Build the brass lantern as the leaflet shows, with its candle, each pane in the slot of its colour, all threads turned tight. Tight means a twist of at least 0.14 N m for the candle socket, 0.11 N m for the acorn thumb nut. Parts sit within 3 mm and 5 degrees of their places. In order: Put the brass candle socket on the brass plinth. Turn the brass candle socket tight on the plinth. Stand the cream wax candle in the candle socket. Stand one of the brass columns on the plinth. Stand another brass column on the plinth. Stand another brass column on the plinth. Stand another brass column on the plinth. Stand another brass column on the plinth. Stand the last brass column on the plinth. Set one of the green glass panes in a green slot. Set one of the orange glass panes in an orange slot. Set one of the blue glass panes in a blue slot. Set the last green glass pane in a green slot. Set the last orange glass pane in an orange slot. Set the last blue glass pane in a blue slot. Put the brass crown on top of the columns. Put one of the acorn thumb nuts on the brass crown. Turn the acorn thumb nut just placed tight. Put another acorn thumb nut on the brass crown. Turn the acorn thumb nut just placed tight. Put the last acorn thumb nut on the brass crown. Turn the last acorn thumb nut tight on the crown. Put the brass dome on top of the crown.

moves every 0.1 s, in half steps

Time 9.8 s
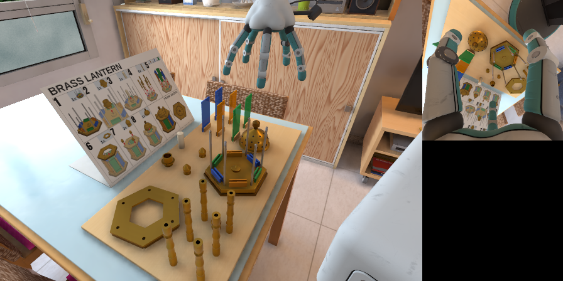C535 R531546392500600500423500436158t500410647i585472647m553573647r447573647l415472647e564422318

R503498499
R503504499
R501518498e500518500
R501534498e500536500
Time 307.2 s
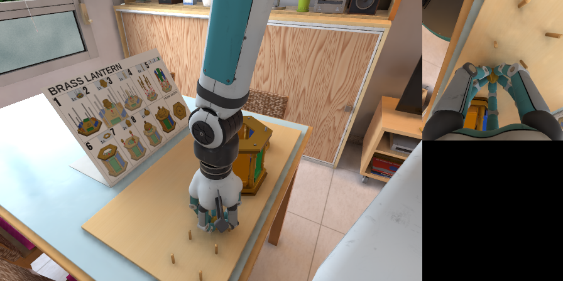C535 R501610333500600500436500577018t500483646i516495646m510514647r490514646l484495647e528451317

R502432501
R504404502500498500500
R505392503500488500500t500509495i488503493m492488492r507490493l514504492
R508394507500474500500t500510494i486504492m491487491r508489492l516505491
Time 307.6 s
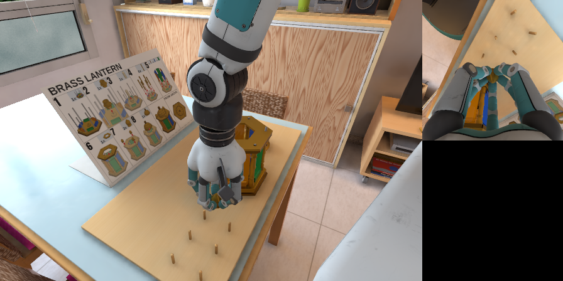C535 R502593333500600500433500574018t500483646i516495646m510514647r490514646l484495647e542440308

R515410519500450500500t500511494m490486491r509488492
R526430532501426498500
R534452542501414498500i486504492r508489493
R537466545500412500500
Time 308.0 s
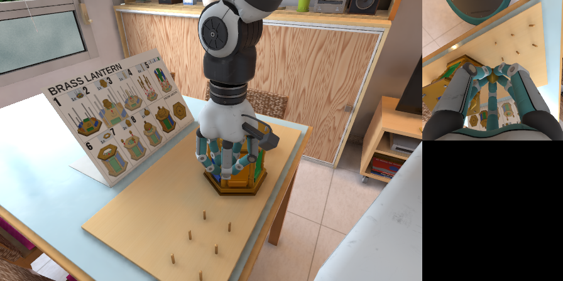C535 R507577340500600500404500526018t500483646i516495646m510514647r490514646l484495647e556433302

R536474547500412500500
R536476547501412498500
R536478547501410498500
R537478545501410498500
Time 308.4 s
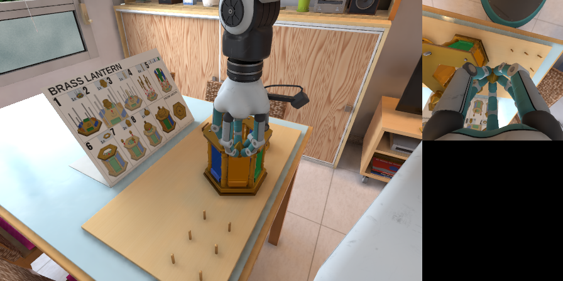C535 R514572349500600500405500469018t500483646i516495646m510514647r490514646l484495647e561432303

R536478547502410501500
R537478545502410501500
R539478546501412498500
R538478548501412498500
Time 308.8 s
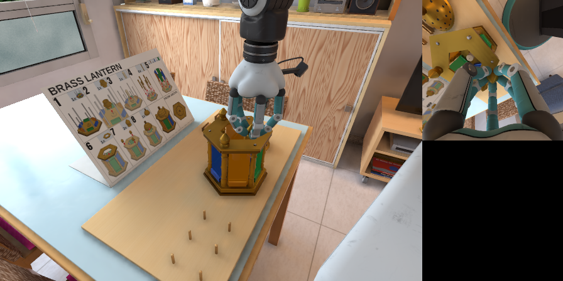C535 R521568359500600500444500417018t500483646i516495646m510514647r490514646l484495647e564432303

R538476551500412500500
R541478550500414500500
R543488555503420499500
R543502555503428499500
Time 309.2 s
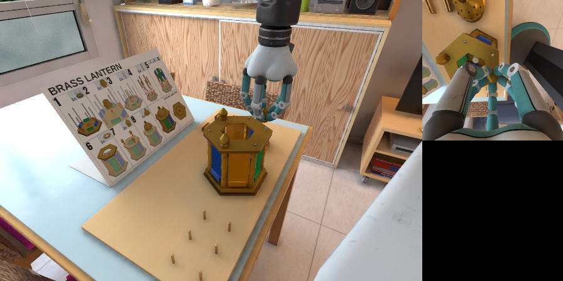C535 R531564372500600500509500400018t500483646i516495646m510514647r490514646l484495647e566432306

R531520540500454500500
R515532515500482500500
R505524503
hold
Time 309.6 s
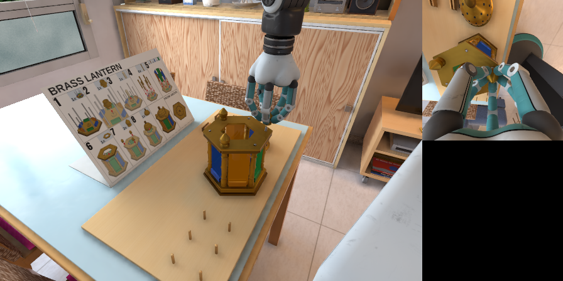C535 R534570376500600500524500403018t500483646i516495646m510514647r490514646l484495647e565434312

hold
R501498498
hold
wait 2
R501500498
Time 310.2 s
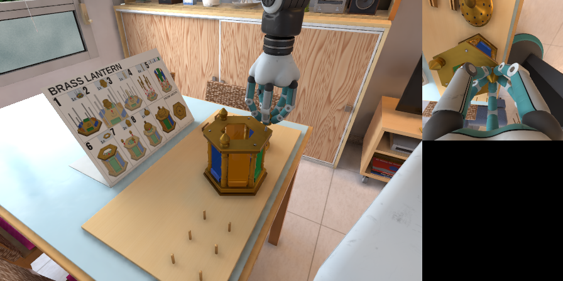C535 R533570375500600500523500403018t500483646i516495646m510514647r490514646l484495647e565434312

R501502498
R503508499
R503510499
R503512499
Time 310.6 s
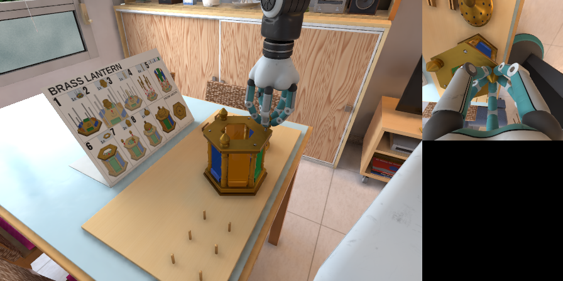C535 R533572375500600500523500403018t500483646i516495646m510514647r490514646l484495647e564434313

R503510499
R503506499
hold
hold
Ri485503492r508488493
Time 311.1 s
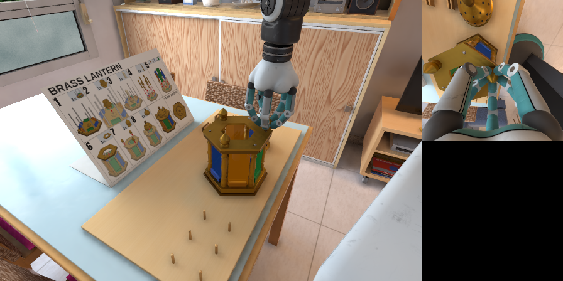C535 R534573375500600500523500403018t500483646i516495646m510514647r490514646l484495647e564435314

R501498498500508500500
R501500498500544500500
R502502501500584500500
R502502501500602500500
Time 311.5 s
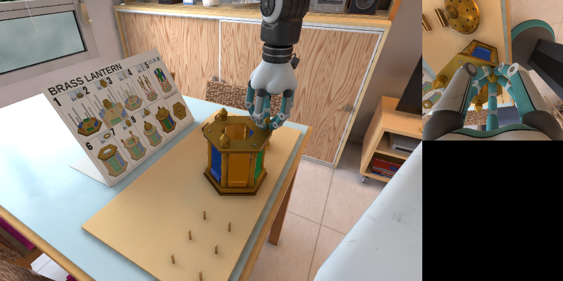C535 R533573375500600500492500400018t500483646i516494646m510514647r490514646l484495647e563435314

R500500500500606500500
R502500501500608500500
R502500501500608500500
R502498501500606500500
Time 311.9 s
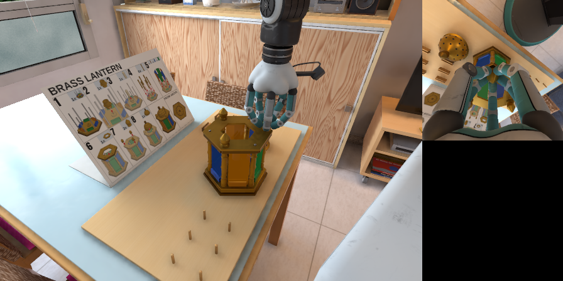C535 R533574375500600500417500444018t500483646i516494646m510514647r490514646l484495647e563435315

R502500501500606500500
R502500501500608500500
R502498501500608500500
R502498501500606500500
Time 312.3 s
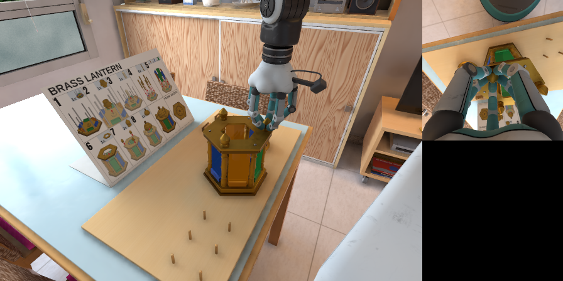C535 R533574375500600500401500510018t500483646i516494646m510513647r490514646l484495647e563435315

R502500501500606500500
R502500501500608500500
R502498501500608500500t500510495i485505491m489487490r507488492
R502500501500606500500
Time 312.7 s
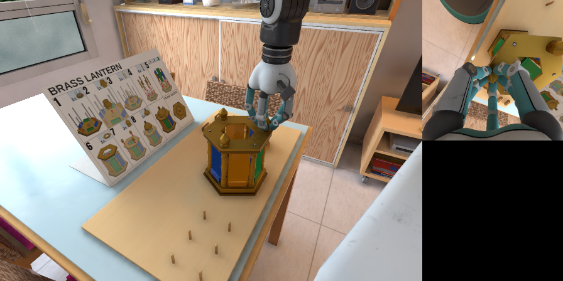C535 R533574375500600500445500584017t500483646i516494646m510513647r490513646l484495647e563435315

R502500501500606500500
R503498499500608500500
R503498499502608501500
R503500499502606501500
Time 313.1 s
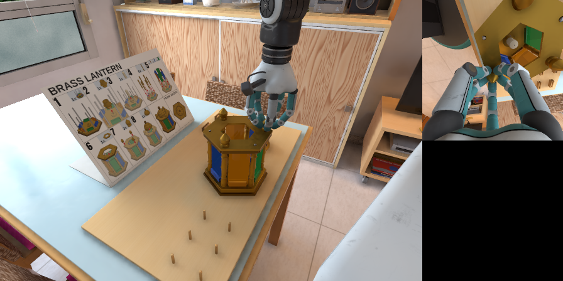C535 R533574375500600500512500599017t500483647i516494646m510513646r490513646l484495647e563435315

R503498499500606500500
R502498501500608500500
R502500501500608500500
R500498500502606501500
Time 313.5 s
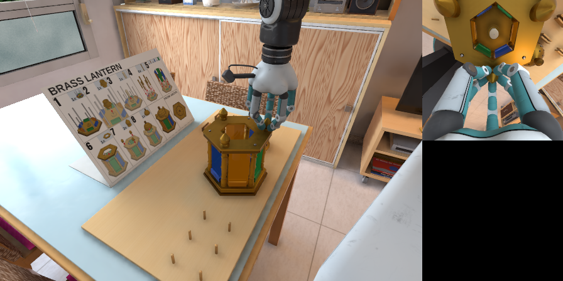C535 R533574375500600500585500553017t500483647i516494646m510513646r490513646l484495647e563435315

R502498501502606501500
R502500501502608501500t500509496i488504493m492489493r507490494l514504493
R502500501500608500500t500504498i495501497m497495497r503496497l506502497
R500500500500608500500t500499500i500499500m501500500r501500500l501500500
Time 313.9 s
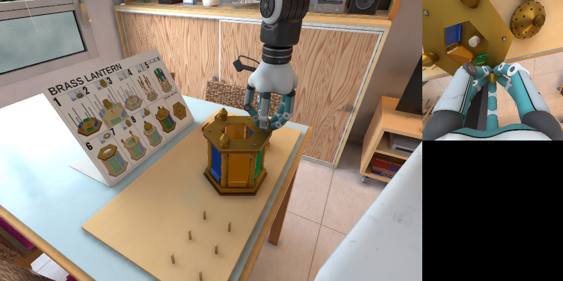C535 R533574375500600500597500476019t500482647i516494646m510514647r489514646l483495647e563435315

R500500500500608500500i501500500r499500500l499500500
R503500499500606500500t500499500m500500499r499500500
R503500499500552500500t500499500i501500500m500500499l499499500
R501500498500466500500t500498499i502499499m501502499r499501499l498499499
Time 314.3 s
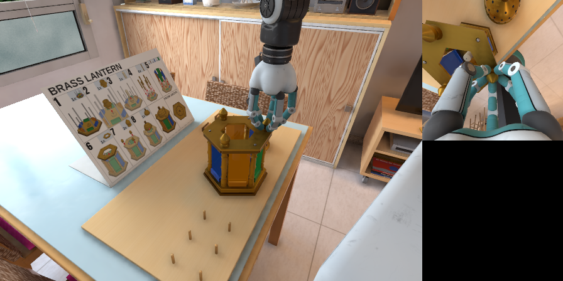C535 R533574375500600500574500432022t500481647i518494646m511515646r488515647l481495648e563435315

R500500500502410501500t500496500i504499500m502504500r497503499l496498499
R502498501502394501500t500497500i503499500l497499500
R503498499500392500500m501502500r499502500
R504498497500392500500l499499500
